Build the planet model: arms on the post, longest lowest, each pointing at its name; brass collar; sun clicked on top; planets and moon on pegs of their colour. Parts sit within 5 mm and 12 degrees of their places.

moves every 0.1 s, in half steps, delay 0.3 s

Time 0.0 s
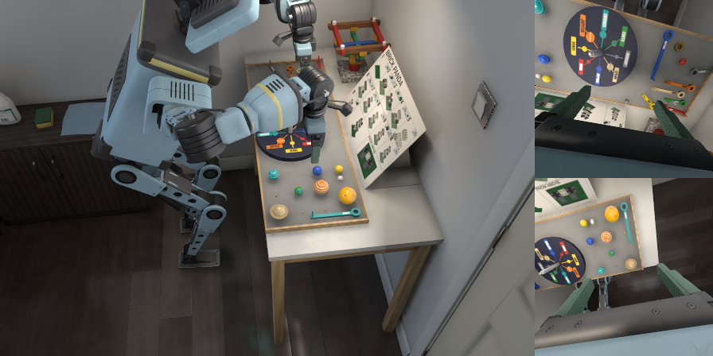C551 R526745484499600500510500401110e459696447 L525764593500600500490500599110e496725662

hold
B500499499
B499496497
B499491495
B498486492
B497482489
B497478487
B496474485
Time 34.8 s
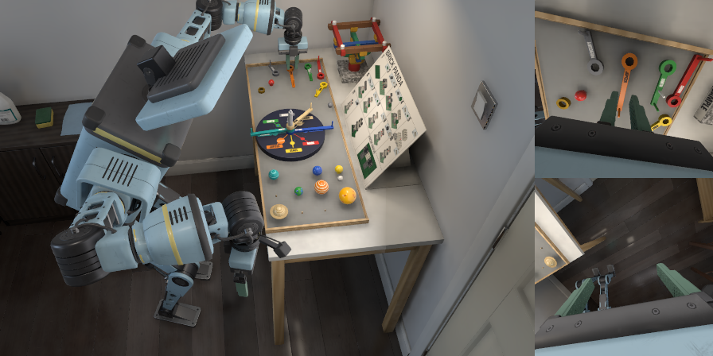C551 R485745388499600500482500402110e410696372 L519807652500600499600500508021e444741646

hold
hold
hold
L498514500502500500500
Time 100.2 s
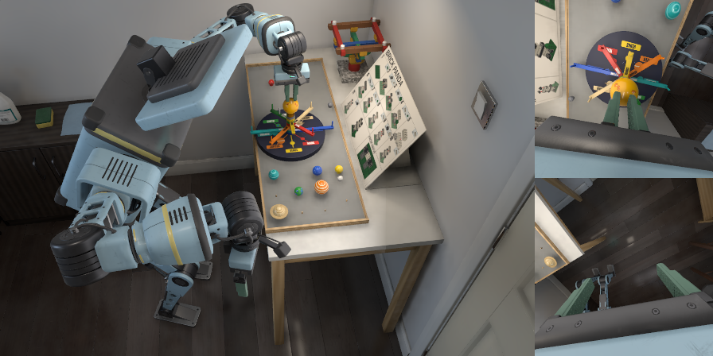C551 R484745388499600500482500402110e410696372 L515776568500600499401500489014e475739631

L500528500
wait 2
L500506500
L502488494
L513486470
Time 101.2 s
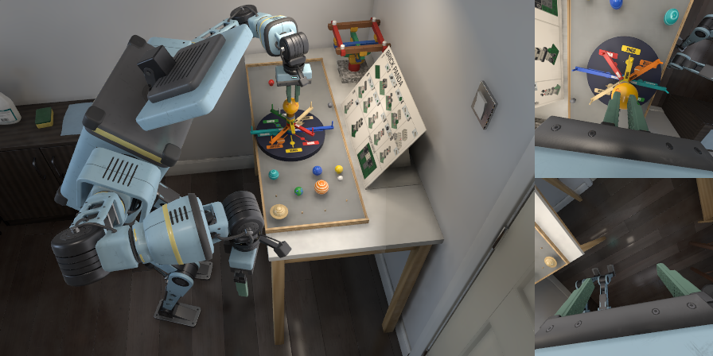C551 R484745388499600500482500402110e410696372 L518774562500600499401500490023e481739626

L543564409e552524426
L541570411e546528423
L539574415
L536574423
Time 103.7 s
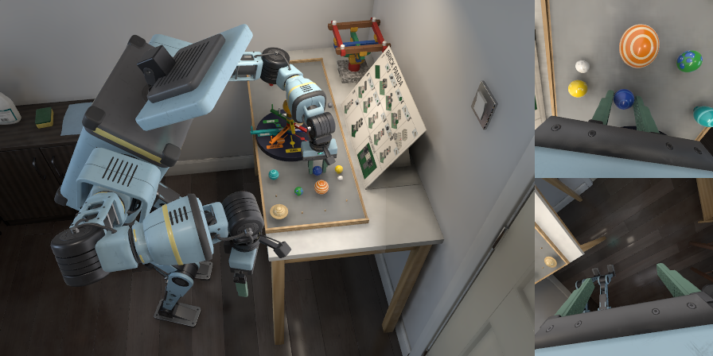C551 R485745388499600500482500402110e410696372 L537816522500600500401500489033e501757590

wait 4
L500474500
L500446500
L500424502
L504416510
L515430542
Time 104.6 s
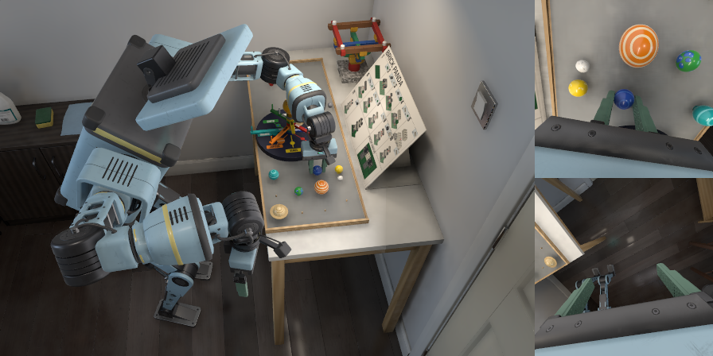C551 R485745388499600500482500402110e410696372 L537812522500600500401500489032e502754590

L526456577
L533478601
L537490611e472486563
L539500613e470488559
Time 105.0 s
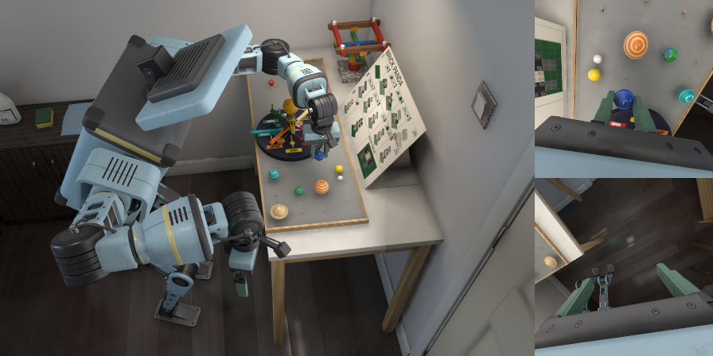C551 R485745388499600500482500402110e410696372 L538797526500600500401500490032e501749593

L539506613
L535514607
L533520597
L524520571
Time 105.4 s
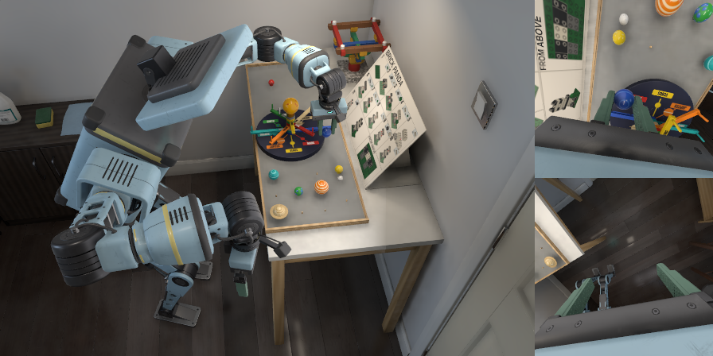C551 R485745388499600500482500402110e410696372 L547794552500600499401500490032e494746610

L513520540
L505514518
L502508506
hold
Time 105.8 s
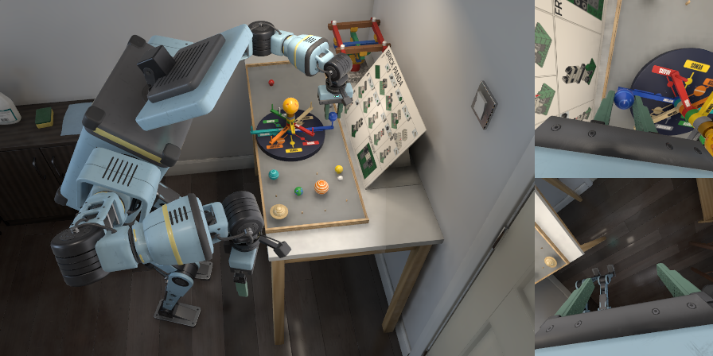C551 R485745388499600500482500402110e410696372 L553798571500600499401500489032e490747615

L500502498502500500500
hold
hold
hold
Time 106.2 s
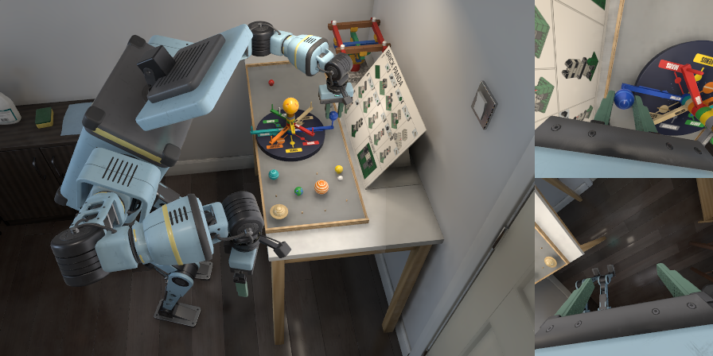C551 R485745388499600500482500402110e410696372 L553800573500600499401500489032e490747616

L500502500
L500506500
L500508500
L500508500
L500510500
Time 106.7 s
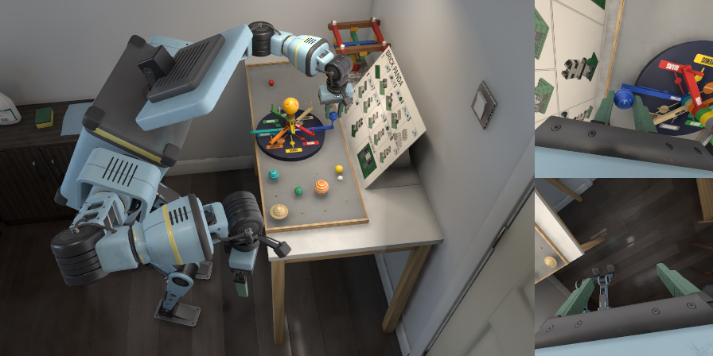C551 R485745388499600500482500402110e410696372 L554800572500600500401500489032e490747615

L500510500
L500508500
L500508498
L500506500
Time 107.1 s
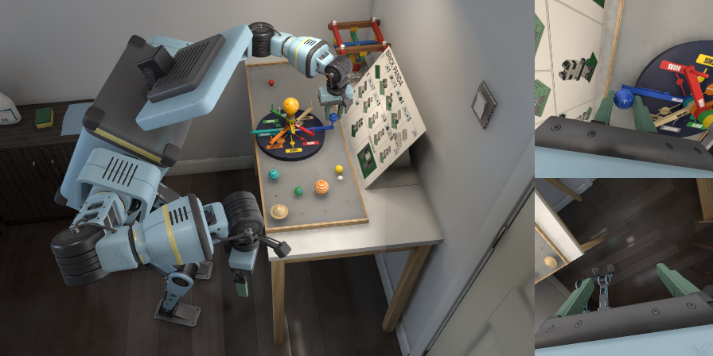C551 R485745388499600500482500402110e410696372 L554802572500600500401500489032e490748615

hold
L500500500
hold
hold
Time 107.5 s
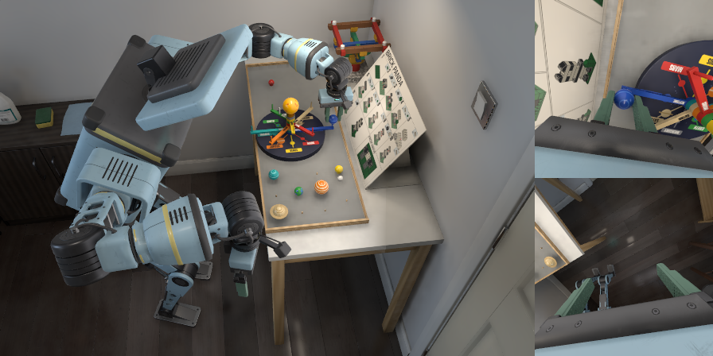C551 R485745388499600500482500402110e410696372 L554804572500600500401500489032e490749615

L500500500500500500508
hold
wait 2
L500488500
L500466500
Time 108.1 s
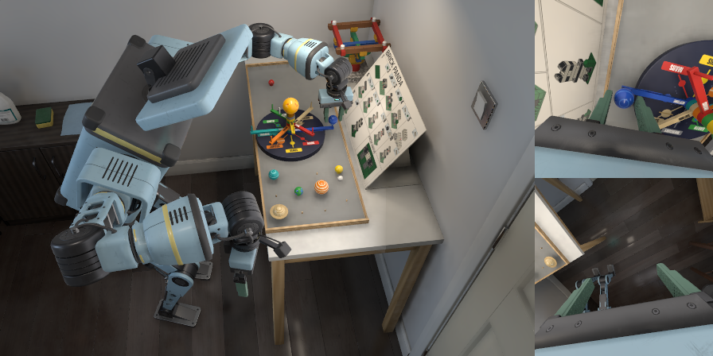C551 R485745388499600500482500402110e410696372 L554804572500600500401500489040e490749615

L500434500
L500406502
L500390500498500500500
L500390500
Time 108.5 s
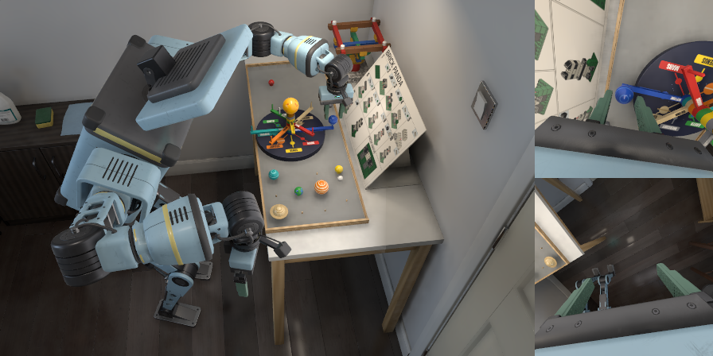C551 R485745388499600500482500402110e410696372 L553799572500600500401500489040e490748615

L500408500
L500438500e504468492
L500466500
L500484500
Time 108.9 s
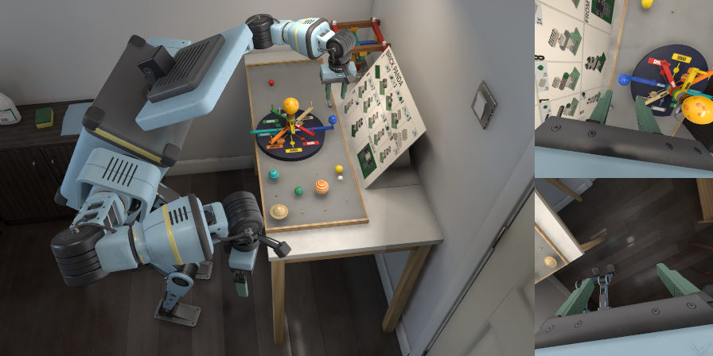C551 R485745388499600500482500402110e410696372 L553775572501600499401500489040e491739614

hold
L502498500
hold
hold
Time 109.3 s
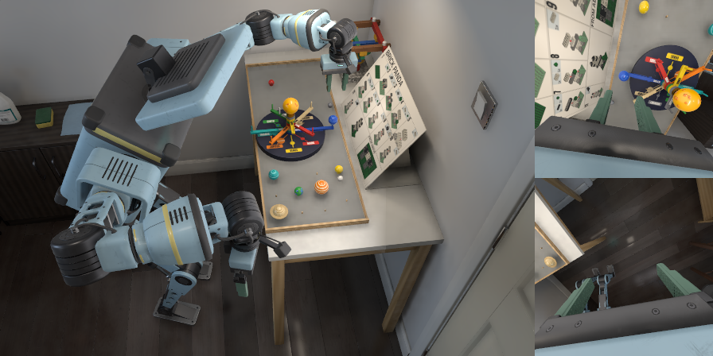C551 R485745388499600500482500402110e410696372 L553769572500600499401500490040e492735613

hold
B501499505
B502494518
B505488535
B507483550
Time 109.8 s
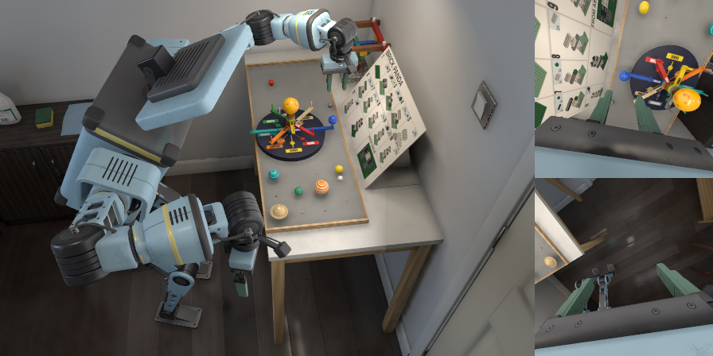C551 R485745388499600500482500402110e410696372 L553768572500600499401500489040e492735613

B509480559
B509479561
B508481556
B506485545
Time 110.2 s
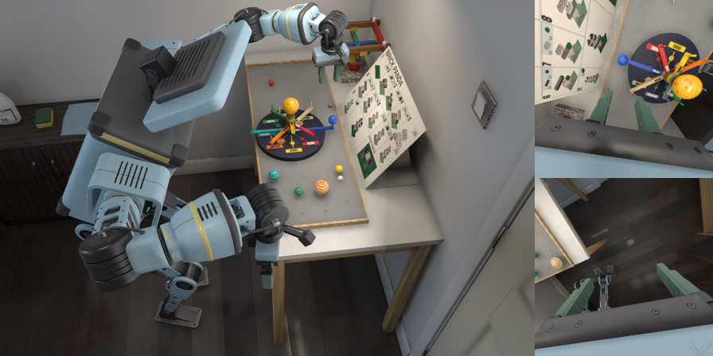C551 R500745394499600500494500400110e424696369 L546768585500600499403500478040e482735617

B504490528
B502496511
hold
hold
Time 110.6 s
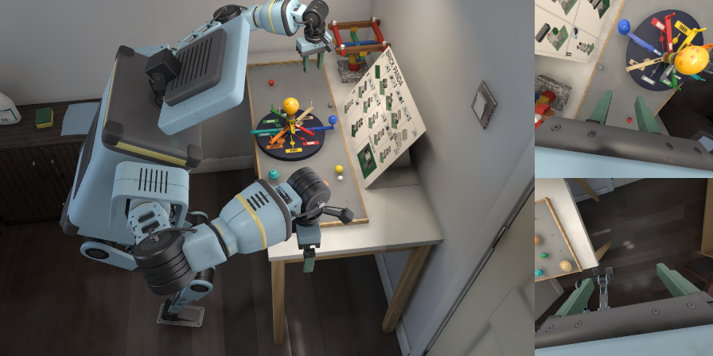C551 R518745403499600500510500400110e449695367 L534768600500600499407500463040e464735622

hold
hold
L498498496
L491492480
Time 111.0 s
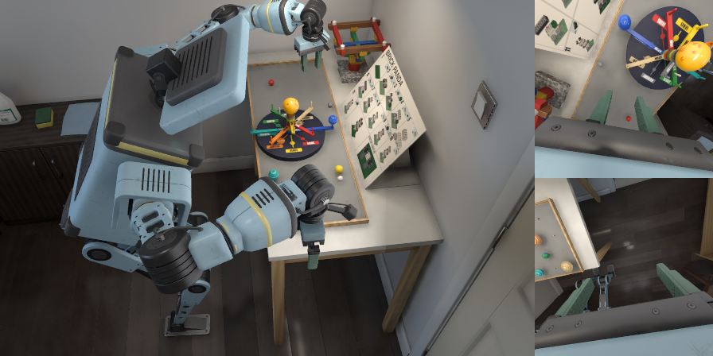C551 R519745404499600500510500401110e452696367 L533768601500600499408500462040e463735622

L481488455500500500504
L470494423e498488500
L459504399500502500500e504486496
L453514391e506496494
